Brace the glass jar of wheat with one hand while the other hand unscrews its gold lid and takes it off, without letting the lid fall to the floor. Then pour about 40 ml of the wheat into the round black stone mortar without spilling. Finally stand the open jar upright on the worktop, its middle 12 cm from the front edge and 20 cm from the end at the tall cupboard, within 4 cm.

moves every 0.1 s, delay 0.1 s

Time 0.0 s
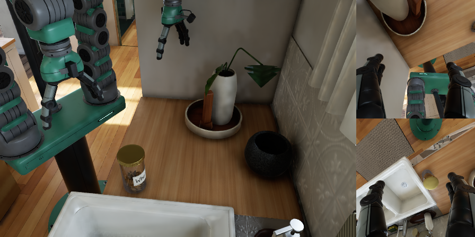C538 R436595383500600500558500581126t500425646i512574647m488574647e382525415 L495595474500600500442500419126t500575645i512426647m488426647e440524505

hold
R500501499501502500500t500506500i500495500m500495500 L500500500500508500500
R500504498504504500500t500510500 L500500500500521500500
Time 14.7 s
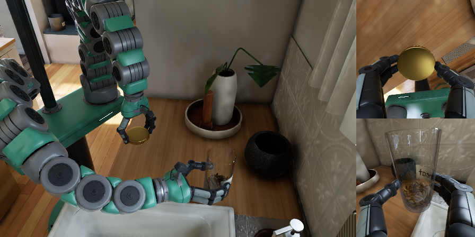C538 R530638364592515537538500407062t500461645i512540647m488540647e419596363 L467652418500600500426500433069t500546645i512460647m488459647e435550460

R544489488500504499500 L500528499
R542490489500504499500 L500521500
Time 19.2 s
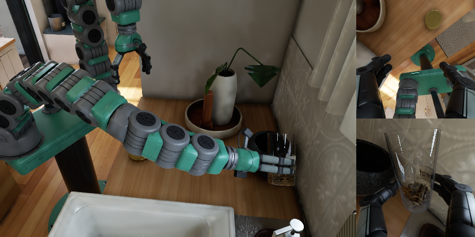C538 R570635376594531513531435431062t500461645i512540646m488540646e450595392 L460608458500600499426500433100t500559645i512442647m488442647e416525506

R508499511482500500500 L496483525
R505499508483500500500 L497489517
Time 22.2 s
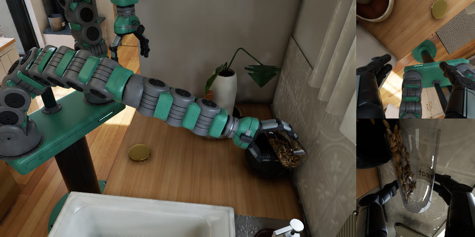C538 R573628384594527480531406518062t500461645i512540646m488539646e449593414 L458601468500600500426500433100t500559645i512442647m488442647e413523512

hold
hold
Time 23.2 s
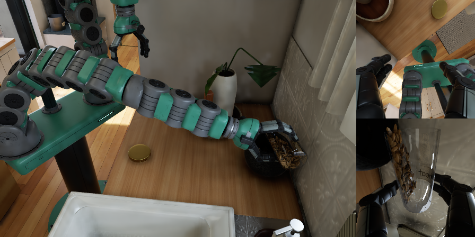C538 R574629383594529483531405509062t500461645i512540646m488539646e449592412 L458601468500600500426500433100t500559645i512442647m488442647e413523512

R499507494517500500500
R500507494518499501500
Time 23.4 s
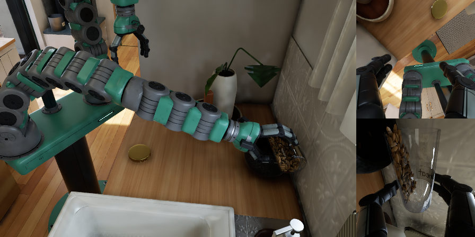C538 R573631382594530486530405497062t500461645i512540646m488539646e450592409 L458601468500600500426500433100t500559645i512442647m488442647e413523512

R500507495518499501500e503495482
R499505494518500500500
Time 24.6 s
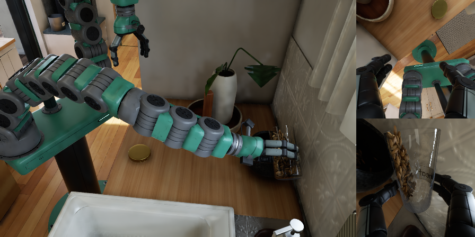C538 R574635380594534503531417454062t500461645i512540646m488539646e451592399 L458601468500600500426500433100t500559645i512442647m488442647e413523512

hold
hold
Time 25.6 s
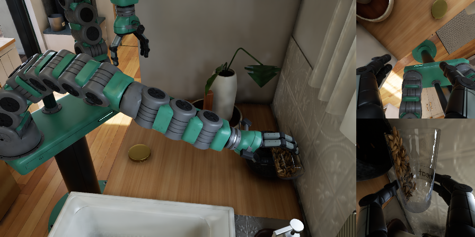C538 R573632381594533491531406485062t500461645i512540646m488539646e450591405 L458601468500600500426500433100t500559645i512442647m488442647e413523512

R500492506482500499500
R500493505482501500500
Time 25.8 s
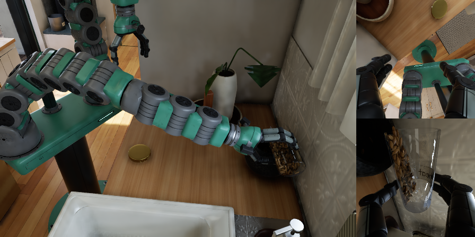C538 R573631382594531487531405498062t500461645i512540646m488539646e450591408 L458601468500600500426500433100t500559645i512442647m488442647e413523512

R500492507483501500500
R500492509484500500500
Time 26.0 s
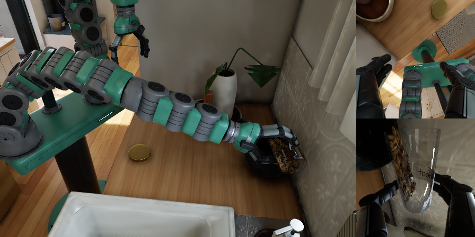C538 R574629383594529483531405510062t500461645i512540646m488539646e449592411 L458601468500600500426500433100t500559645i512442647m488442647e413523512

R499492507484500500500
R500491509484500499500
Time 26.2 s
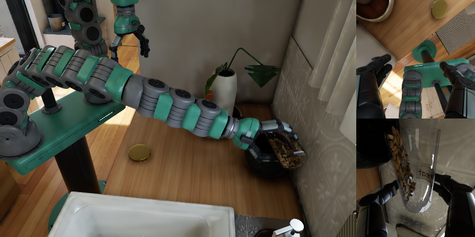C538 R573627384594527480531407521062t500461645i512540646m488539646e449592414 L458601468500600500426500433100t500559645i512442647m488442647e413523512

R500491510485501499500
R500492508487501500500
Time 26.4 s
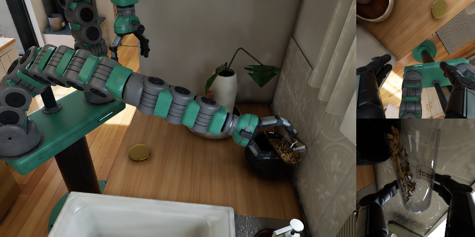C538 R573625387594524476531411534062t500461645i512540646m488539646e448594418 L458601468500600500426500433100t500559645i512442647m488442647e413523512

R500494504492501500500
R500498502
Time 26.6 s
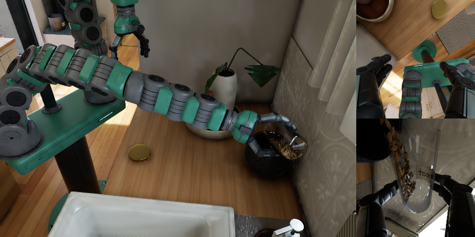C538 R573624387594523475531413537062t500461645i512540646m488539646e448594420 L458601468500600500426500433100t500559645i512442647m488442647e413523512

R500502498505500499500
R500505494511500500500
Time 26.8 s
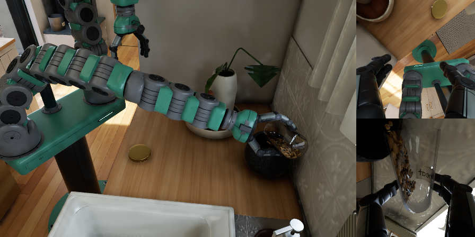C538 R573625387594523476531412535062t500461645i512540646m488539646e448594420 L458601468500600500426500433100t500559645i512442647m488442647e413523512

R500507492514500500500
R500508491515500500500
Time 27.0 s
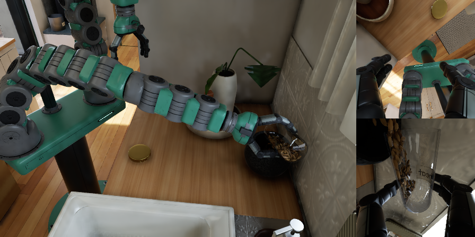C538 R573626385594525478531409526062t500461645i512540646m488539646e449593417 L458601468500600500426500433100t500559645i512442647m488442647e413523512

R500505495510500500500
hold
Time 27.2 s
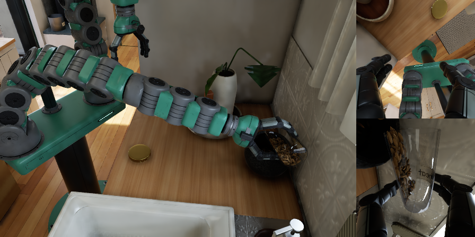C538 R573628384594527480531407519062t500461645i512540646m488539646e449593415 L458601468500600500426500433100t500559645i512442647m488442647e413523512

hold
hold
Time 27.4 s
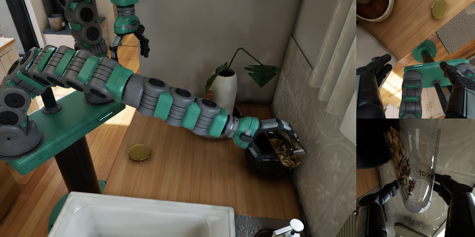C538 R573628384594527480531407518062t500461645i512540646m488539646e449593414 L458601468500600500426500433100t500559645i512442647m488442647e413523512

R500500500
hold
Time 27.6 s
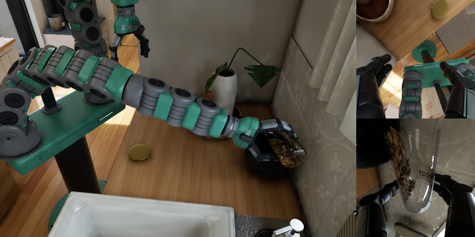C538 R573628384594527480531407518062t500461645i512540646m488539646e449593414 L458601468500600500426500433100t500559645i512442647m488442647e413523512

hold
hold
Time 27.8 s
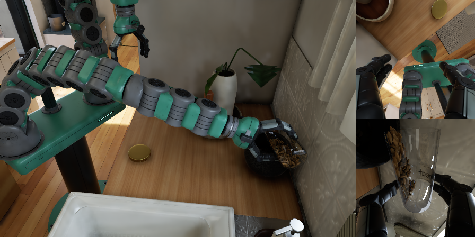C538 R573628384594527480531407518062t500461645i512540646m488539646e449593414 L458601468500600500426500433100t500559645i512442647m488442647e413523512

R500495504493500500500
R500490508485500500500
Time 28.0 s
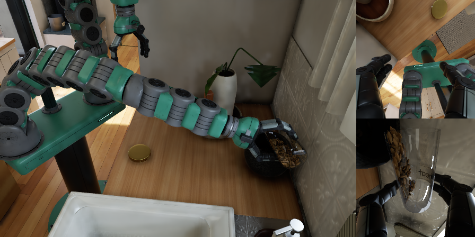C538 R574626385594526479531408525062t500461645i512540646m488539646e449593415 L458601468500600500426500433100t500559645i512442647m488442647e413523512

R500490510484500500500
R499493506488500500500
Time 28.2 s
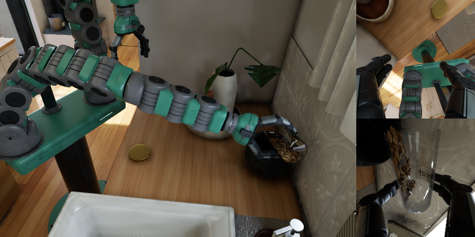C538 R574625387594524476531411533062t500461645i512540646m488539646e448593418 L458601468500600500426500433100t500559645i512442647m488442647e413523512

R499495504493500499500
R500498500498500499500
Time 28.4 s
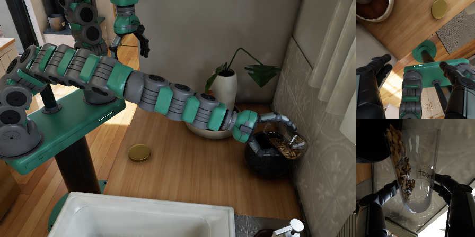C538 R573624387594522475531413538062t500461645i512540646m488539646e448595420 L458601468500600500426500433100t500559645i512442647m488442647e413523512

R501502497505500500500
R500506494511501500500
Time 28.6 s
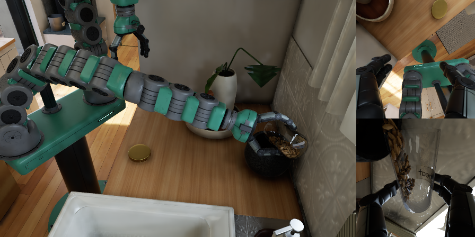C538 R574625387594523476531412536062t500461645i512540646m488539646e448594420 L458601468500600500426500433100t500559645i512442647m488442647e413523512

R500507492515500500500
R500507491515500500500
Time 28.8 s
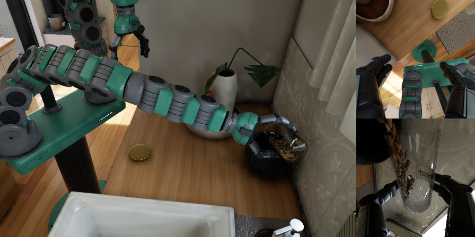C538 R574626386594525478530408526062t500461645i512540646m488539646e449593417 L458601468500600500426500433100t500559645i512442647m488442647e413523512

R499505493510500500500
hold
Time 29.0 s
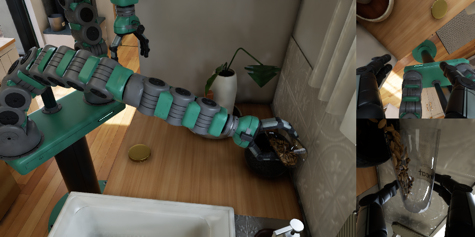C538 R574628384594527480530406518062t500461645i512540646m488539646e449593415 L458601468500600500426500433100t500559645i512442647m488442647e413523512

hold
hold
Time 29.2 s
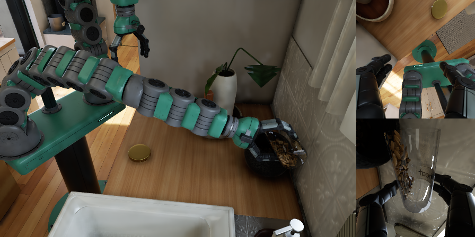C538 R573628384594527480530406518062t500461645i512540646m488539646e449593414 L458601468500600500426500433100t500559645i512442647m488442647e413523512

hold
hold
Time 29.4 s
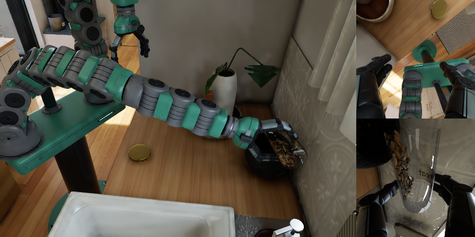C538 R573628384594527480530406518062t500461645i512540646m488539646e449593414 L458601468500600500426500433100t500559645i512442647m488442647e413523512

hold
hold
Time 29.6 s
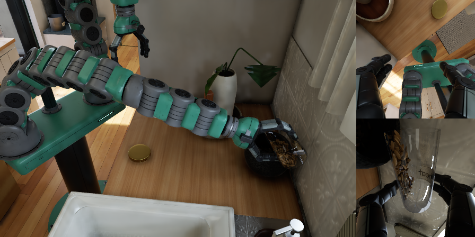C538 R573628384594527480530406518062t500461645i512540646m488539646e449593414 L458601468500600500426500433100t500559645i512442647m488442647e413523512

hold
R500501499503500500500
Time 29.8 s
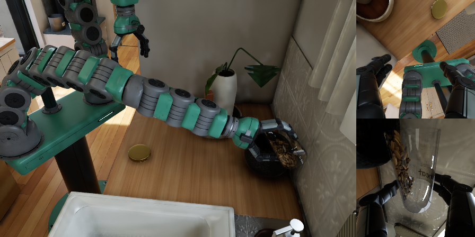C538 R573628384594527480530406518062t500461645i512540646m488539646e449593414 L458601468500600500426500433100t500559645i512442647m488442647e413523512

R500502498507500500500
R500504496511500501500
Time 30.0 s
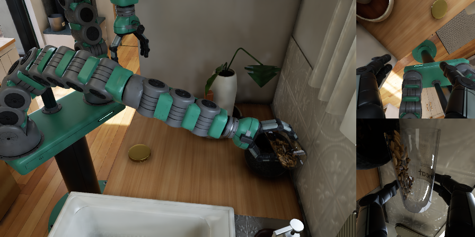C538 R574628384594528482530405512062t500461645i512540646m488539646e449593413 L458601468500600500426500433100t500559645i512442647m488442647e413523512

R500506495514500501500
R500508492517500500500
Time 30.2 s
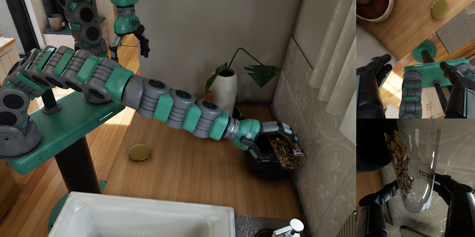C538 R574630383594530485531405504062t500461645i512540646m488539646e450591410 L458601468500600500426500433100t500559645i512442647m488442647e413523512

R500507492518500500500e503497482
R499506494518499500500
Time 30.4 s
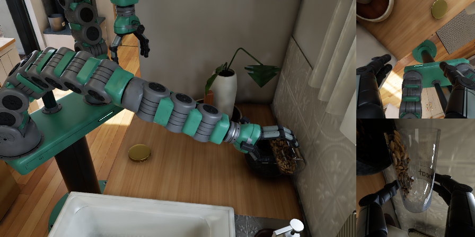C538 R574632381594532488531405491062t500461645i512540646m488539646e450591407 L458601468500600500426500433100t500559645i512442647m488442647e413523512

R499506495518499500500
R500504496518500500500
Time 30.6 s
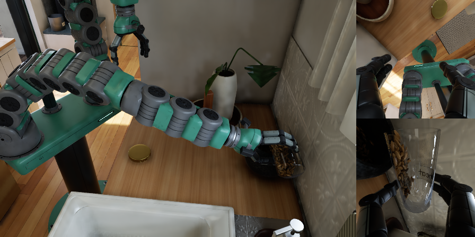C538 R574633381594533493531407479062t500461645i512540646m488539646e451591404 L458601468500600500426500433100t500559645i512442647m488442647e413523512

R500502497518500501500
R499501498516499500500
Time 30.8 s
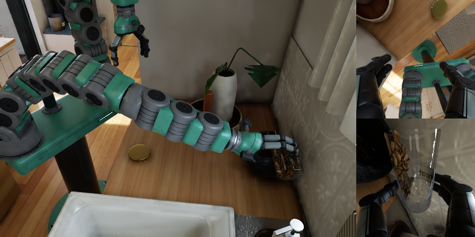C538 R574634380594534497531411467062t500461645i512540646m488539646e451591401 L458601468500600500426500433100t500559645i512442647m488442647e413523512

R499501498513499500500
R500501499509500500500
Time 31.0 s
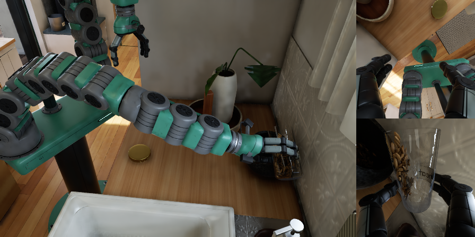C538 R573635380594534502531415457062t500461645i512540646m488539646e451591399 L458601468500600500426500433100t500559645i512442647m488442647e413523512

R500500498506500500500
R500500500
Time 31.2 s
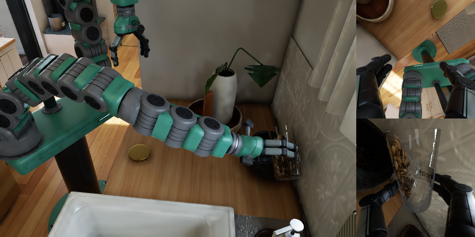C538 R574635380594534503531417454062t500461645i512540646m488539646e451592399 L458601468500600500426500433100t500559645i512442647m488442647e413523512

hold
hold
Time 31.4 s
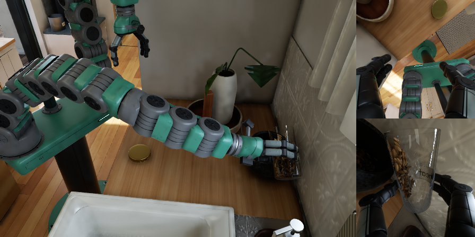C538 R574635380594534503531417454062t500461645i512540646m488539646e451592398 L458601468500600500426500433100t500559645i512442647m488442647e413523512

hold
hold
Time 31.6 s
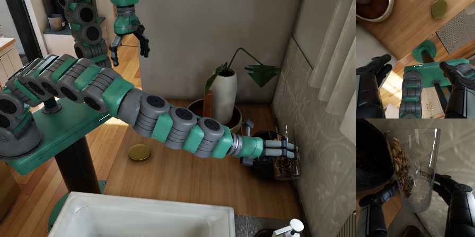C538 R574635380594534503531417454062t500461645i512540646m488539646e451592398 L458601468500600500426500433100t500559645i512442647m488442647e413523512

hold
hold
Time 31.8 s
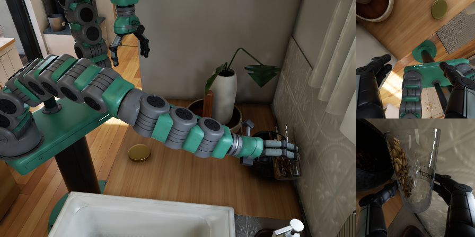C538 R574635380594534503531417454062t500461645i512540646m488539646e451592398 L458601468500600500426500433100t500559645i512442647m488442647e413523512

hold
hold
